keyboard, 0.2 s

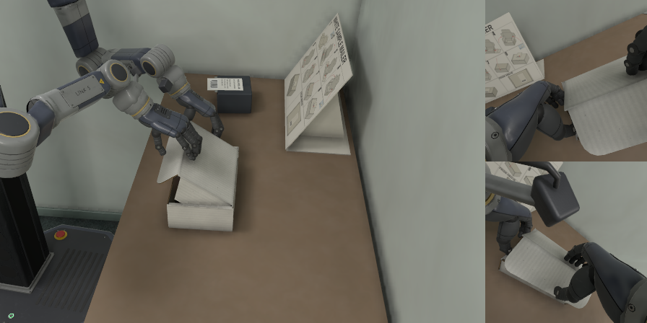R -127 741 968, 11 99 0, 99 -11 -5, 61, tips 15 11 124, 21 87 125, 4 88 125, -12 88 122, -28 88 109. L -79 804 1099, -1 96 -27, -100 -2 -4, 49, tips 15 -15 124, 21 -79 126, 5 -79 125, -12 -79 122, -28 -81 109. Base. Camera 895, 3 62 78, 100 -4 0

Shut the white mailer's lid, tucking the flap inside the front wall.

R> f4 l6 x1 index 0 -1 0 L> x3 index 1 1 -1
